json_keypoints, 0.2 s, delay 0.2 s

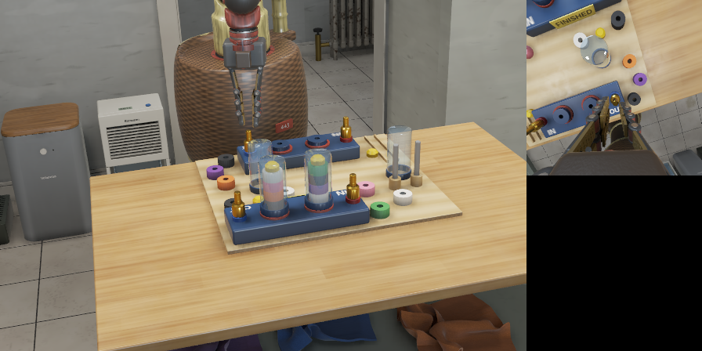R 413 -296 140, 1 -1 -100, -68 -74 1, 20. Base. Camera 1724 -1244 769, -72 54 -44, 62 78 -6
{"arm": {"points": [412.6, -294.1, 259.6, 426.9, -281.1, 139.5, 399.9, -310.4, 139.7]}, "base": [0.0, 0.0, 0.000]}

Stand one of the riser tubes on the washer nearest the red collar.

{"arm": {"points": [491.4, -249.9, 279.2, 506.5, -234.5, 159.0, 476.2, -267.5, 159.3]}}
